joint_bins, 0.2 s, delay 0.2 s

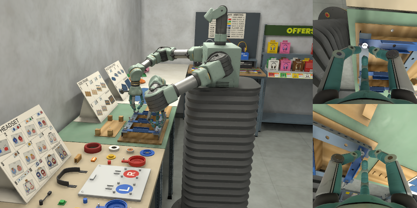R joints 86 38 -106 93 -119 84 -48, 518 -220 83, 0 0 -100, -17 -99 0, 22, tips 0 -19 147, 16 9 147, -17 9 146. L joints 66 30 -86 125 -151 117 83, 360 93 85, -1 0 -100, 88 47 0, 22, tips 0 19 146, 16 -9 146, -16 -9 146. Torso joints 433. Base. Camera 276 1729 702, 5 -96 -29, -100 -6 1

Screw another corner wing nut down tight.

122 128 131 126 124 127 150 39 128 128 128 128 128 128 128 128 128 131 129 117 127 133 112 94 40 128 128 128 128 128 128 128 128 128 128 128 128 128
